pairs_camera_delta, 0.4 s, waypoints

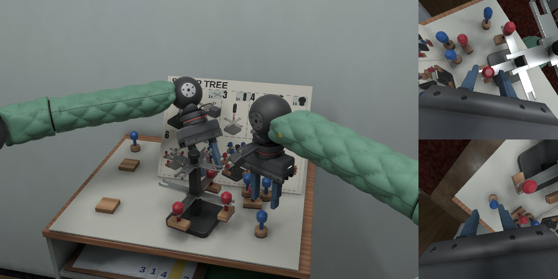R 127 134 1002, 1 88 47, -74 -31 60, 43. L 3 76 1150, 31 95 -3, -84 26 -47, 43. Camera 726, -1 -88 -48

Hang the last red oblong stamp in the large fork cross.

R: position x=+0 y=+0 z=+0 | L: position x=+4 y=-34 z=+3 rotation rx=+2.0 ry=+5.1 rz=+3.0
